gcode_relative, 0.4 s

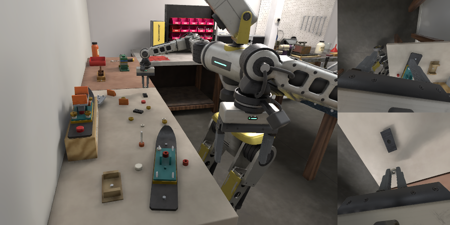R 190 -629 42, 0 0 -100, 95 -30 0, 15. L 333 391 217, 0 0 -100, 90 -43 0, 88. Base. Camera 663 697 514, -40 -81 -42, -91 42 3

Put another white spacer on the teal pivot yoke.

T1 G91 G1 X31.1 Y81.6 Z27.9 A0.3 B-0.4 C0.0 S0.0
